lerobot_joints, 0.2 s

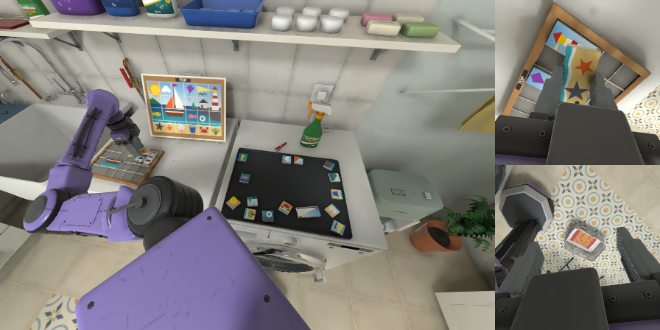R joints 151 -6 -92 82 77 -130 -37, 258 -561 464, 0 0 -100, 0 -100 0, 94. L joints 113 143 88 94 -61 -128 -35, 62 715 86, 1 -1 -100, -50 -87 0, 37. Torso joints 750. Base. Head 50 52. Camera 98 58 609, 39 47 -79, 77 -64 0
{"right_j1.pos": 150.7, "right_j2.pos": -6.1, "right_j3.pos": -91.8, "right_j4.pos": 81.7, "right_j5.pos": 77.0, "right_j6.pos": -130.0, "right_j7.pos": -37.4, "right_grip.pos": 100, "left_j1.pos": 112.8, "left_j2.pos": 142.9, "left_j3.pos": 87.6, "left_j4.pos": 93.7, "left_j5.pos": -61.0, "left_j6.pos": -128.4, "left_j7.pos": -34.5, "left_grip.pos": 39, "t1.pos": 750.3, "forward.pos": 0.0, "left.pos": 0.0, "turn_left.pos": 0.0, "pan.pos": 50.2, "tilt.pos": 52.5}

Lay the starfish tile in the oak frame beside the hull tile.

{"right_j1.pos": 150.6, "right_j2.pos": -6.1, "right_j3.pos": -91.8, "right_j4.pos": 81.7, "right_j5.pos": 77.0, "right_j6.pos": -130.0, "right_j7.pos": -37.5, "right_grip.pos": 100, "left_j1.pos": 120.2, "left_j2.pos": 142.7, "left_j3.pos": 92.6, "left_j4.pos": 76.8, "left_j5.pos": -71.1, "left_j6.pos": -130.8, "left_j7.pos": -63.9, "left_grip.pos": 0, "t1.pos": 750.1, "forward.pos": 0.0, "left.pos": 0.0, "turn_left.pos": 0.0, "pan.pos": 50.1, "tilt.pos": 52.4}
